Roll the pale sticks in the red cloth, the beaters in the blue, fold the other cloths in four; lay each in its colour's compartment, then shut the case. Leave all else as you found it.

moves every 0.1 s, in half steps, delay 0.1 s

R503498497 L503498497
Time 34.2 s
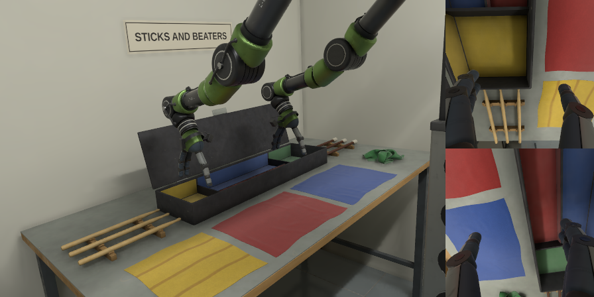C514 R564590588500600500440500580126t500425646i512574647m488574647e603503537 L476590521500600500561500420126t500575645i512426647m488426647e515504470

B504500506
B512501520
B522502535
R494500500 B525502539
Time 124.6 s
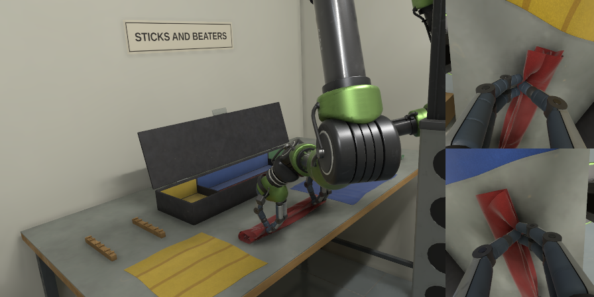C514 R573616520490599510554514417000t500493646i512502647m488503647e670539489 L529617479491599510421486559000t500506645i512496647m488497646e553539381

hold
hold
hold
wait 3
R504502499 L500500494
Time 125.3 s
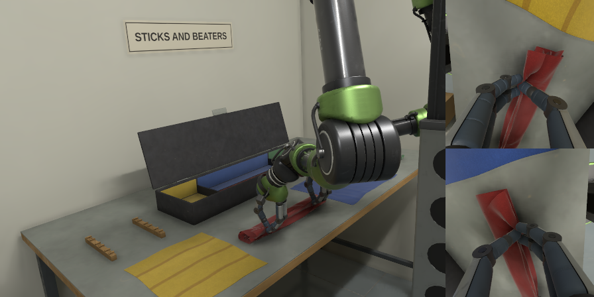C514 R573616520490599510554514417000t500493646i512502647m488503647e670539489 L529617479491599510421486559000t500506645i512496647m488497646e553539381

R506502498 L502502493
R510502494 L506502489501500501500
R513502491503500500500 L509502486
R515502490 L509502484503500503500
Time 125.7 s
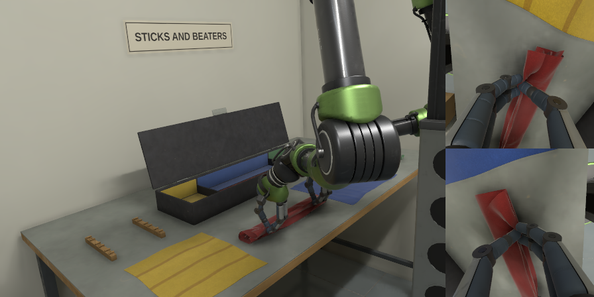C514 R573617519490599510554514417000t500493646i512502647m488503647e671538490 L530617478490599511421486559000t500506645i512496647m488497646e552538379

R516504488503500503500 L509502484
R516504488 L509504484
R516504488 L509504484501498501500
R513502491503502500500 L508504485
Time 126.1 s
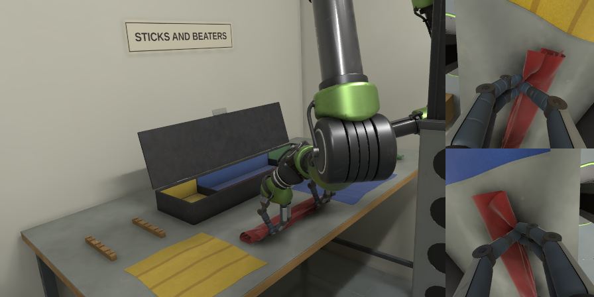C514 R575617517488599511554516418000t500493646i512502647m488503647e673537492 L532617476489599512421484559000t500506645i512496647m488497646e550537377

R513502494 L508504488
L503502492499500501500
hold
hold
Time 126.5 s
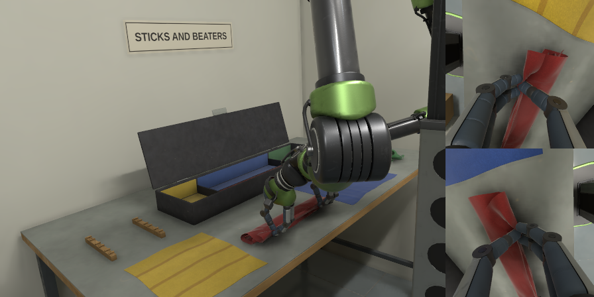C514 R577617515488598513554517417000t500493646i512502647m488503647e674537494 L533617475489598513421483559000t500506645i512496647m488497646e548537376

hold
hold
hold
hold
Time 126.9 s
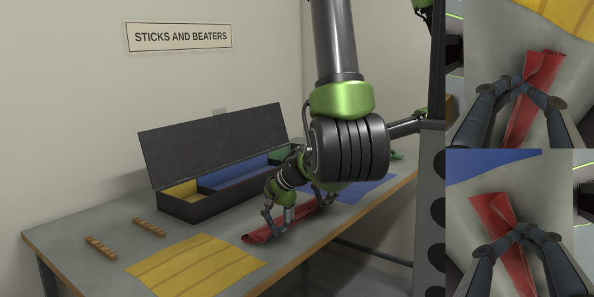C514 R577617515488598513554517417000t500493646i512502647m488503647e674537494 L533617475488598513421483559000t500506645i512496647m488497646e548537376

hold
hold
hold
Rt500526483i500480488m500479488 Lt500475484i500521488m500519489
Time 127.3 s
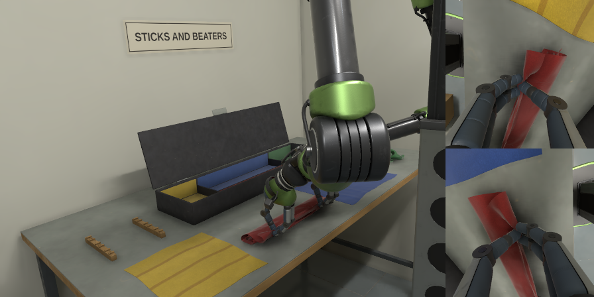C514 R577617515488598512554517417000t500493645i512502647m488503647e674537494 L533617475488598513421483559000t500506645i512496647m488497646e548537376

Rt500509493i500496495m500495495 Lt500491493i500505495m500504495
Rt500487499i500517500m500514499 Lt500513500i500485500m500485500
Rt500478500i500523500m500520500 Lt500520501i500482500m500478501
Rt500475502i500527501m500526501 Lt500526502i500475501m500475501
Rt500485501i500516500m500517500 Lt500516501i500484501m500484501
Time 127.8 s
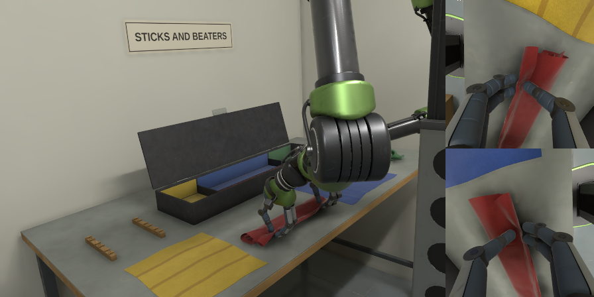C514 R577617516488598513554517417020t500480645i512518646m488517646e674537494 L533618474488599513421483559019t500519645i512483646m488482646e548537376

Rt500495500i500507500m500508500 Lt500506500i500492500m500493500
Ri500501500m500501500 Lm500499500
Rt500501500
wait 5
R499498499 L501498499
R500492500499498499500 L500492500
R499484501 L500486500499502499500
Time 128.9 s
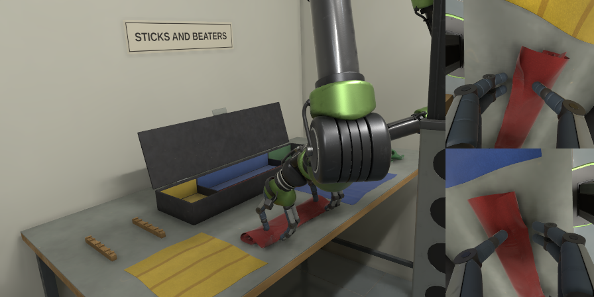C514 R577617516488599513554517417040t500471645i512528646m488528646e674537494 L533617474488599512421483559040t500529645i512472646m488472647e548537376

R497476503497496497500 L499478501497504500500
R494472502497494497500 L497472503496506498500
R487470506498492494500 L495468507496508498500
R480470510498488494500 L489468515495510497500
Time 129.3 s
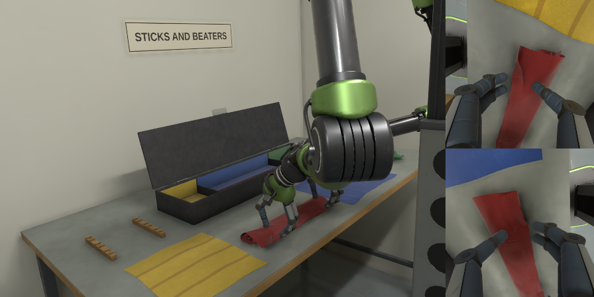C514 R577614516490599511555515418040t500471645i512528646m488528646e675537493 L533614475489599511422484561040t500529645i512472646m488472647e549536375

R469472514498486494500 L483470523495512497500
R464474516499486496500 L477472531496514498500
R456476517497486497500 L475474535496516498500
R458478516497486497500 L475476535497514500500
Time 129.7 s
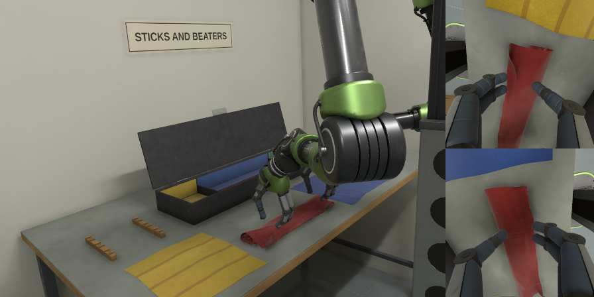C514 R571609518492599509563512423040t500471645i512528646m488528646e670539489 L530609478492599509427488567040t500529645i512472646m488472647e555538379

R467480514499488499500 L480480529497512500500
R477486510500492497500 L485486519497508500500
hold
R496496501500498500500 L498496504500502500500
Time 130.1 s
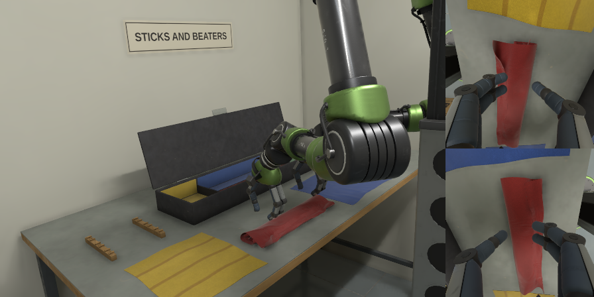C514 R566606520493599508567510427040t500471645i512528646m488528646e666540488 L527606483492599508431489572040t500529645i512472646m488472647e557539382

hold
hold
hold
R496510501501500501500 L500508503501500501500
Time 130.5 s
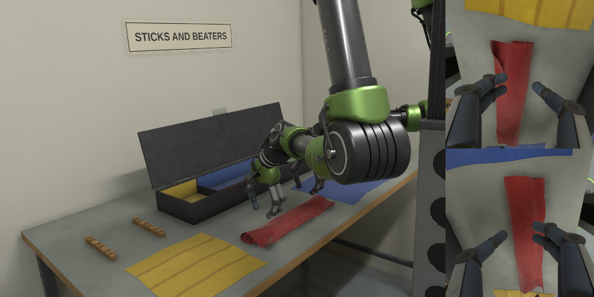C514 R565605521493599508568510428040t500471645i512528646m488528646e665540488 L526605484492599508432489572040t500529645i512472646m488472647e557540383

R490518501504500504500 L497518508504500504500
R481532503508500509500 L493532517508500506500
R477538504509500510500 L492540521511500509500
R480540504508500509500 L495540518509500508500
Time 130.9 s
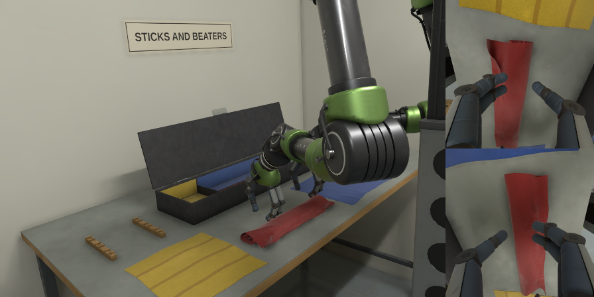C514 R564608521491599510568513428040t500471645i512528646m488528646e665541488 L526608485491599509432487572040t500529645i512472646m488472647e557540383

R489534502505500506500 L496534511
R496528501 L498526504
R500522500 L499522501501500501500
R498516504 L496518504
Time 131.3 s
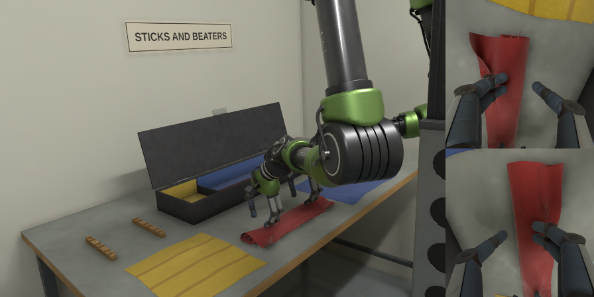C514 R561615522487598513567519428040t500471645i512528646m488528646e663542489 L525615488487598513433482572040t500529645i512472646m488472647e556541385

R494512508 L494512508
R488506513 L489506512
R485504516 L486502515
R483502517 L483502517
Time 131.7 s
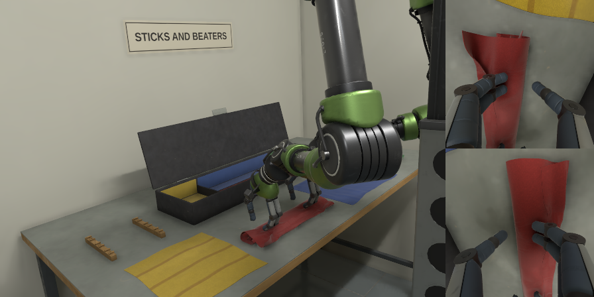C514 R560617523487598513567519428040t500471645i512528646m488528646e660542489 L523617489487598514433481571040t500529645i512472646m488472647e556541387

R483500517 L483502517
R483500517 L483500517
R483498517 L483498517
R483500517 L483498517
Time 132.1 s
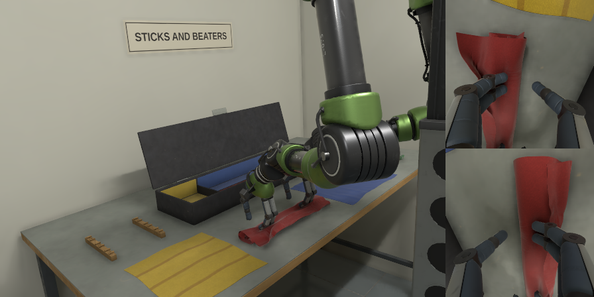C514 R557617526487598513567519428040t500471645i512528646m488528646e657543488 L520617492487598514433481572040t500529645i512472646m488472647e557543391

R486500518 L483500517
R486500518 L483500517
R485502519 L483502517
R483502517m500501501 L483502517
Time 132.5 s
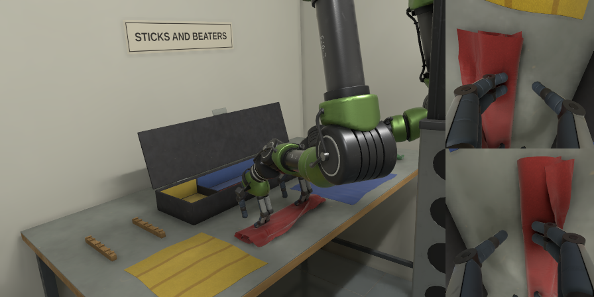C514 R555617529487598513567519428040t500471645i512528646m488527646e655544488 L518617495487598514433481572040t500529645i512472646m488472646e557543394

R483502517i500500501 L485502516
R486500515 L486500515
R491498511 L491500511
R494500505
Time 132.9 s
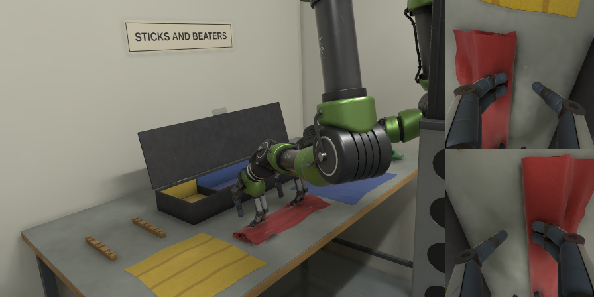C514 R551617532487598513567518428040t500471645i512528647m488528647e651545488 L515617498487598514433481571040t500529645i512472646m488472647e557544398

R499500501 Li500500501
Ri500500499
Rm500500499 L500500500
R500500500
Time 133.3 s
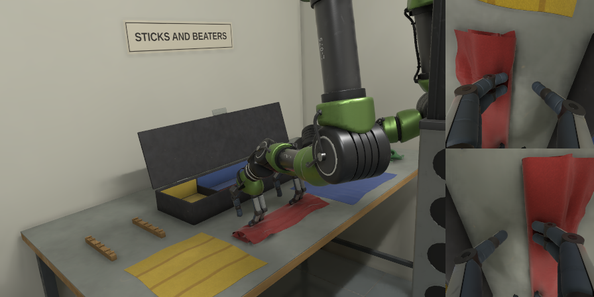C514 R551617533487598513567519428040t500471645i512528647m488528647e650545488 L514617498487598513433481571040t500529645i512472647m488472647e557544398

hold
hold
hold
R500500500
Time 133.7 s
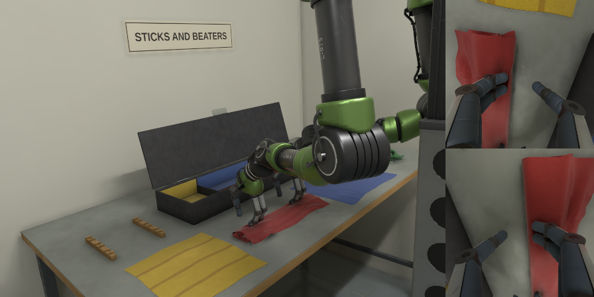C514 R551617533487598513567519428040t500471645i512528646m488528646e650545488 L514617498487598513433481572040t500529645i512472647m488472647e557544398

hold
Li500499500
hold
Ri500500501m500499501
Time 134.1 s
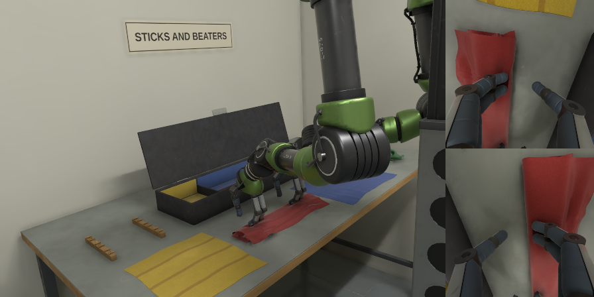C514 R551617533487598513567519428040t500471645i512528646m488528646e650545488 L514617498487598513433481571040t500529645i512472647m488472647e557544398

hold
R500496500 L500496500
R500490500i500499500 L500490500
R503482497 L504482496
R509476489 L509476489
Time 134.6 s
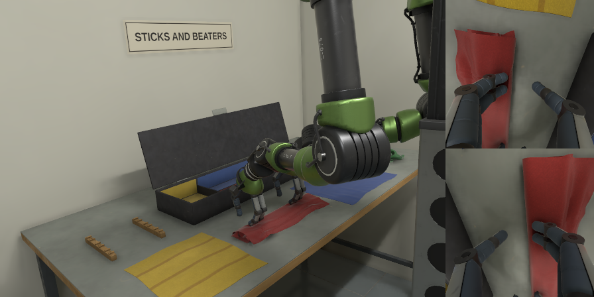C514 R551616533487598513567519428040t500471645i512528647m488528647e650545488 L514616499487598514433481571040t500529645i512472647m488472647e557544398

R518478481 L518478481
R526486472 L526486472
R526498472 L526500472
R521510479 L520512477
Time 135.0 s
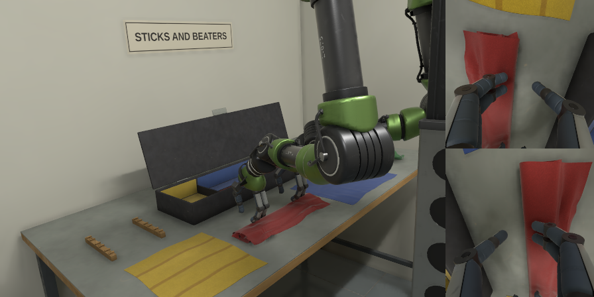C514 R554613530487598514567519428040t500471645i512528647m488527647e655544488 L517613495487598514433481571040t500529645i512472647m488472647e557543393

R512518487 L511518488
R504522496 L504522496
R499520501 L500518503
R492512509 L492510509
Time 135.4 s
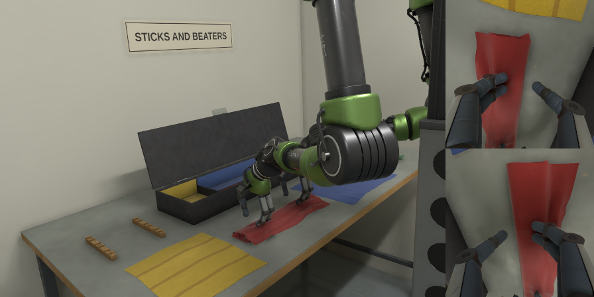C514 R556616528487598513567519428040t500471645i512528647m488527647e656544488 L519616493487598514433481571040t500529645i512472647m488472647e557543392

R486504515 L486504515
R483500517 L483500517
R483500517 L483500517
R483500517m500501500 L483500517
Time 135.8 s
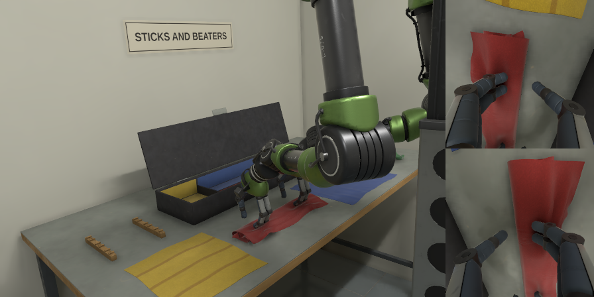C514 R553617530487598513567519428040t500471645i512528647m488528647e653544488 L517617496487598514433481571040t500529645i512472647m488472647e557544395

R485500519 L483500517
R482500519m500501499 L483500517
R483500517 L483500517i500501500
R483500517 L483500517
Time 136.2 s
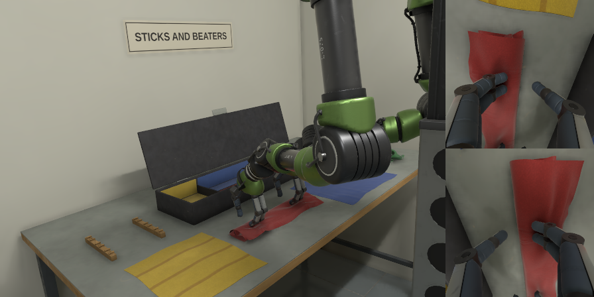C514 R551617533487598513567518428040t500471645i512528647m488528647e650545488 L514617498487598514433481571040t500529645i512472647m488472647e557544398

R485500516 L485500516
R488500513 L488500513
R492500509 L492500509
hold
